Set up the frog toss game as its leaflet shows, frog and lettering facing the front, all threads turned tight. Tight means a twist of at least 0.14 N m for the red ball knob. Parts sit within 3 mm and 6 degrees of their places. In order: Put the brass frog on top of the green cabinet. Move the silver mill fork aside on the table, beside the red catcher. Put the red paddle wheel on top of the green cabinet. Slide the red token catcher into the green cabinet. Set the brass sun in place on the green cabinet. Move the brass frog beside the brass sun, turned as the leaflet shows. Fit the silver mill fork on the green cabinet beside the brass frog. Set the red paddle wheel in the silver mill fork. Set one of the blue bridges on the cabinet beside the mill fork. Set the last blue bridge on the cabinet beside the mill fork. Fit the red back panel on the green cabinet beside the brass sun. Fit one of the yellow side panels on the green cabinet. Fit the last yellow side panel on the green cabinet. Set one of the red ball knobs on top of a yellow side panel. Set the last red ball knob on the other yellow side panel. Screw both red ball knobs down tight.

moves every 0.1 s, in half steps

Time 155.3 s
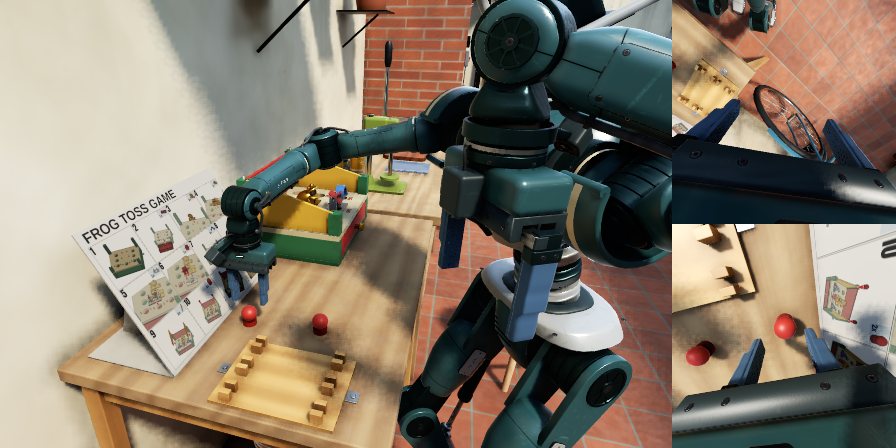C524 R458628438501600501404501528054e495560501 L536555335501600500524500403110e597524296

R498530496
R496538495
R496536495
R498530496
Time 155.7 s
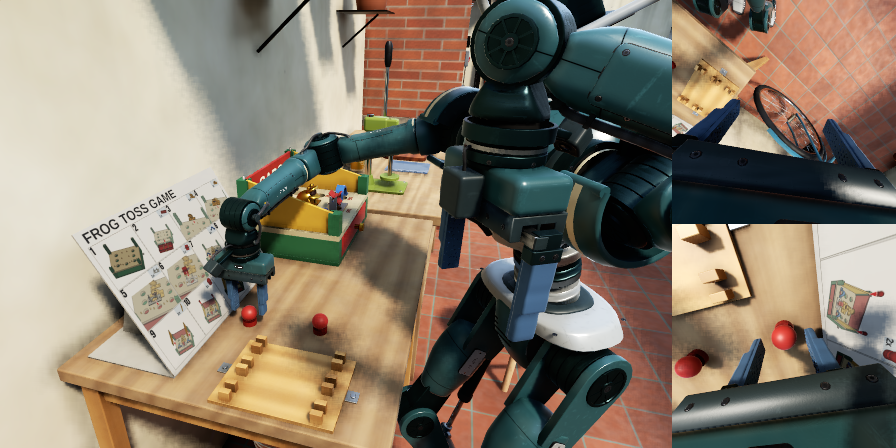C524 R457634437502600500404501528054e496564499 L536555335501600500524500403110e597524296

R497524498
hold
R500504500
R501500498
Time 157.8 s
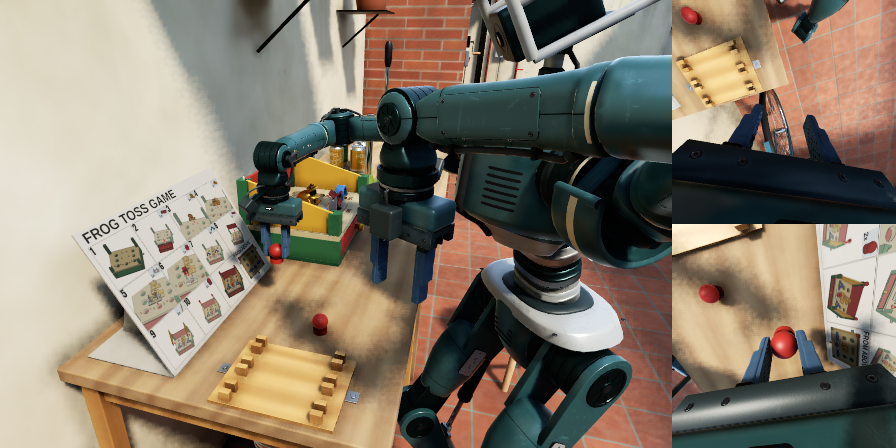C524 R471609459501600499404501528032e506552527 L522576369501600499572498431055e566507310

R554422587 L456574607502450501500e390486583
R556426588503498499500 L455576604502452501500e395498590
R558428589 L456578602502452501500e401510596
R558430592 L456582602501452503500e408520600
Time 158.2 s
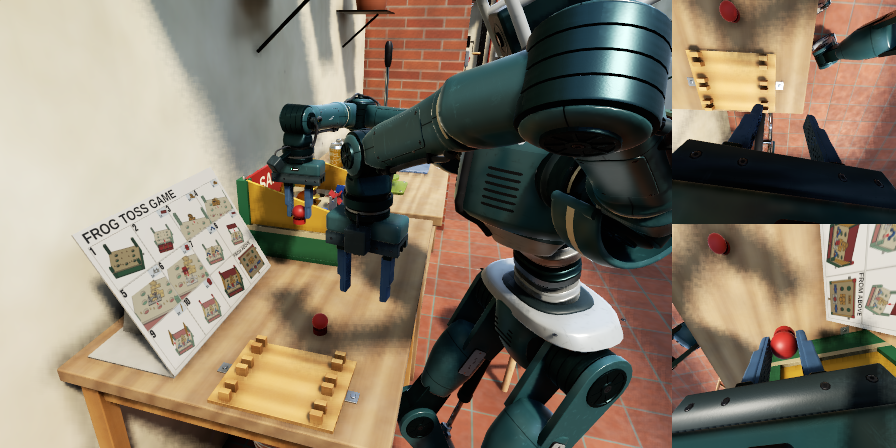C524 R481594475500600499404501527032e520545542 L514590388502600499590498456055e543506329

R558434592 L457584600501454503500e417530604
R557438591 L458584599502454501500e426540605
R556444588 L457584596502454501500e436552604
R549454577 L460586592501456503500e448558604
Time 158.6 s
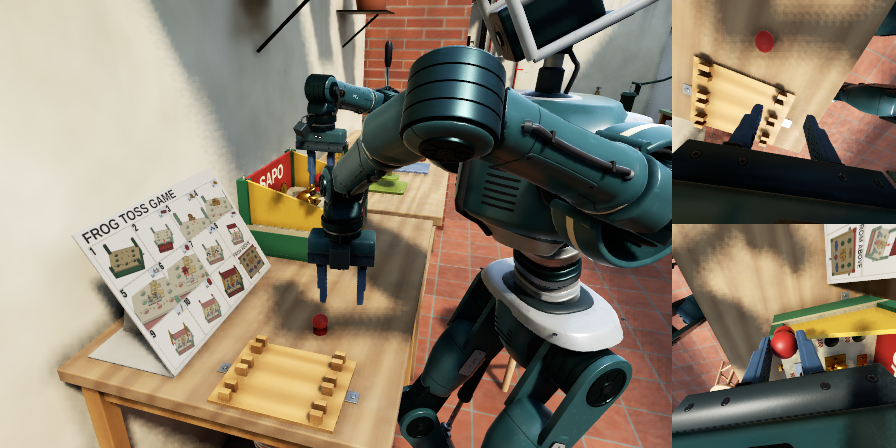C524 R495579496500600499404501527032e540542554 L505609412502600499600498492055e527515351

R538464564 L460584588501458503500e460562600
R527474547503500499500 L464574577502464501500
R519484530 L471560562502470501500e478564562
R509492515501500498500 L478544543501478503500e485560536
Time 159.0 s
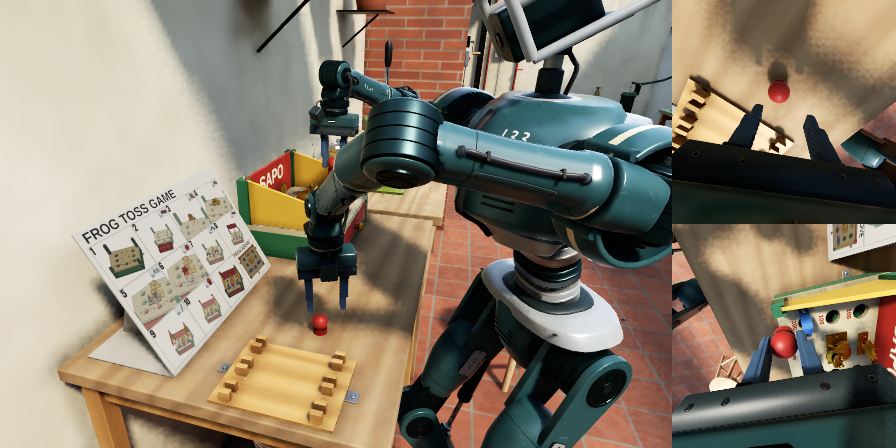C524 R501574506500600499404501527032e551543557 L499623427502600500599498516055e521528369

R504496505 L485530528501484503500e491552515
L491516515
hold
hold
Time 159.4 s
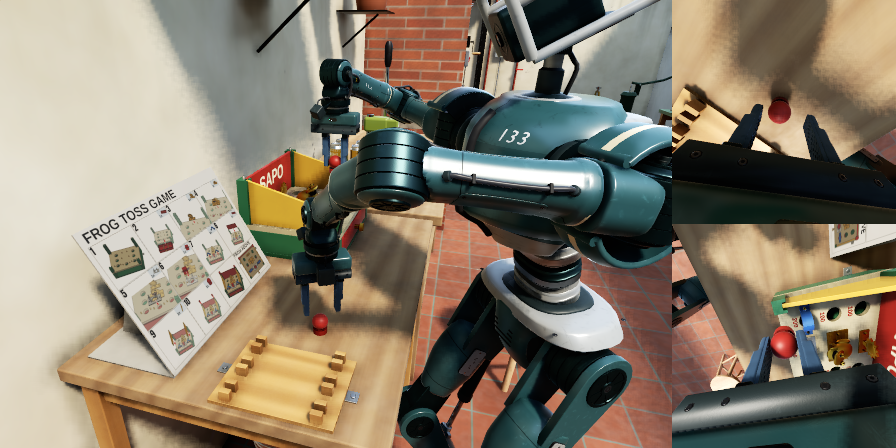C524 R502573507501600500404501527032e551543558 L497629432501600500597499525055e519535371

hold
L499516494
L496532491e498526492
L497540489e496542491
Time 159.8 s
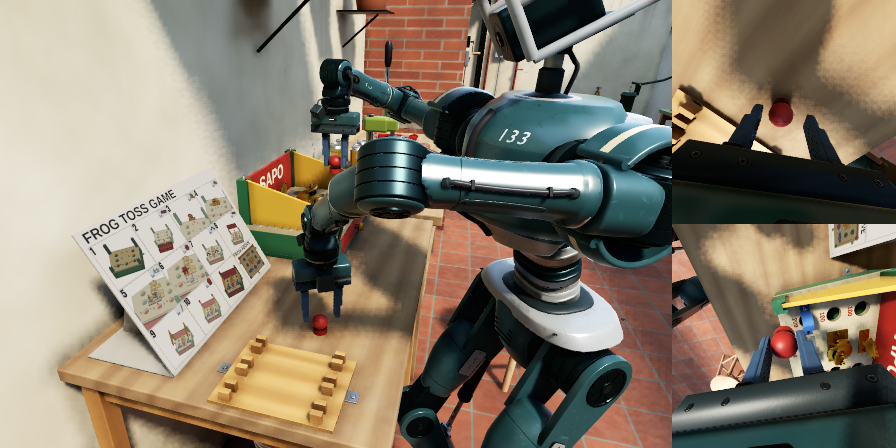C524 R502573507501600499404501527032e551543558 L497632431501600500597499525055e519537371

L497538489e497542489
L499530490
L500522493
L499512497
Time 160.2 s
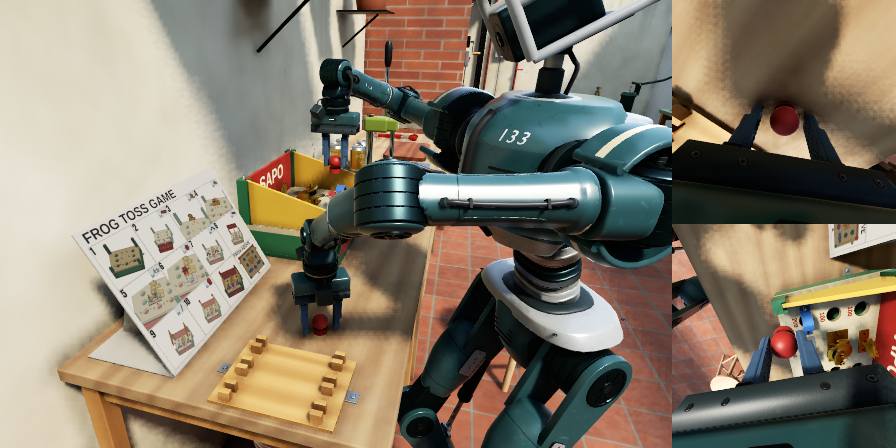C524 R502573507501600499404501527032e551543558 L496639429501600500597499525055e519544369

hold
hold
L500500500498500499460
L500500500498500499460
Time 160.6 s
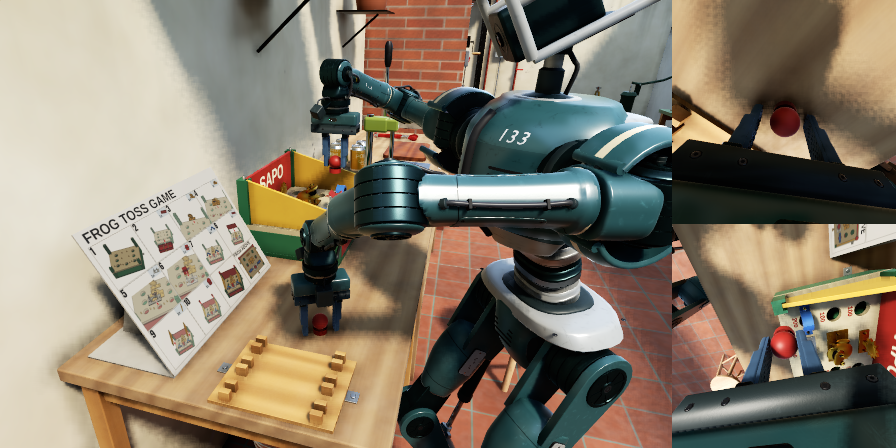C524 R502573507501600500404501527032e551543558 L496639429501600500597499525050e519544369

L500500500500500500460
L500500500500500500460
L500500500500500500463
hold
hold
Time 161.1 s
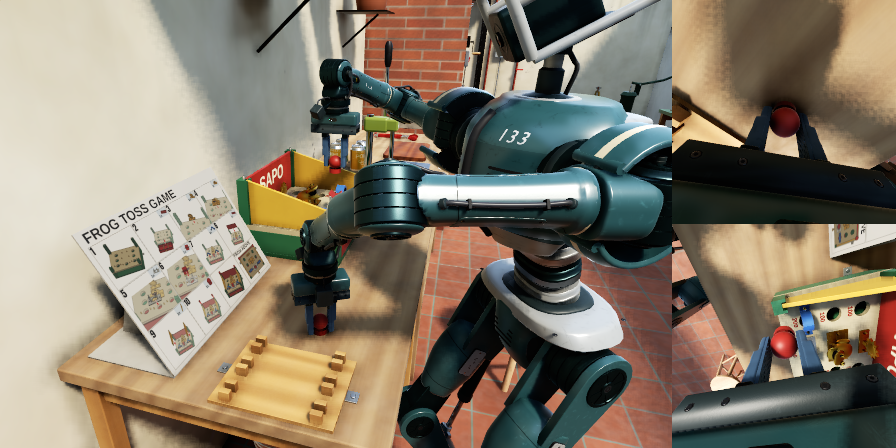C524 R502573507501600499404501527032e551543558 L496639429501600500597499525032e519544369

hold
L498482496
L492460490
R500500500 L481438474
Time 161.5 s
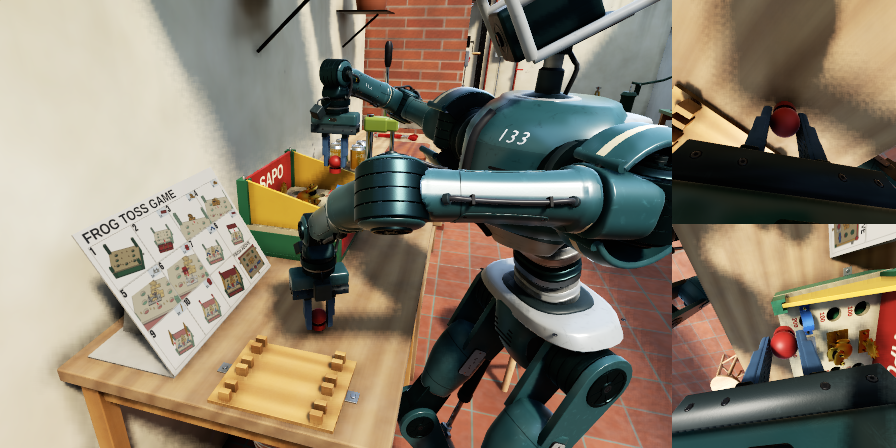C524 R502573507501600499404501527032e551543558 L495634428501600500597499525032e519542368

L470426458
L460414443
L455410435
L453410431
